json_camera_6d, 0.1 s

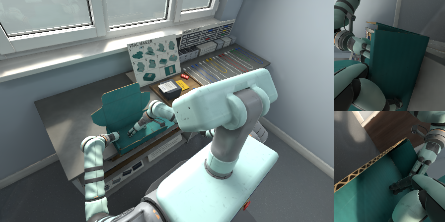R -167 120 940, -28 50 82, -79 36 -50, 81, tips 13 -12 103, 18 89 104, 4 89 105. L -292 141 874, -41 12 90, -82 40 -42, 8, tips 14 -27 104, 19 -47 104, 4 -47 104. Base. Camera 1537, 14 -65 -75
{"right": {"position": [-0.167, 0.120, 0.940], "rotation": [0.546, 0.785, -0.294, -0.789, 0.363, -0.495], "gripper": 0.081, "thumb": [0.013, -0.012, 0.103], "index": [0.018, 0.089, 0.104], "middle": [0.004, 0.089, 0.105]}, "left": {"position": [-0.292, 0.141, 0.874], "rotation": [0.406, 0.911, 0.068, -0.816, 0.395, -0.422], "gripper": 0.008, "thumb": [0.014, -0.027, 0.104], "index": [0.019, -0.047, 0.104], "middle": [0.004, -0.047, 0.104]}, "base": [0.000, 0.000, 0.000]}

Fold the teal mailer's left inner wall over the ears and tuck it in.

{"right": {"position": [-0.168, 0.126, 0.948], "rotation": [0.548, 0.780, -0.302, -0.795, 0.374, -0.478], "gripper": 0.081, "thumb": [0.017, -0.006, 0.104], "index": [0.018, 0.088, 0.104], "middle": [0.004, 0.091, 0.106]}, "left": {"position": [-0.290, 0.139, 0.872], "rotation": [0.405, 0.912, 0.070, -0.817, 0.395, -0.420], "gripper": 0.000, "thumb": [0.015, -0.041, 0.099], "index": [0.017, -0.040, 0.101], "middle": [0.004, -0.045, 0.102]}, "base": [0.000, 0.000, 0.000]}
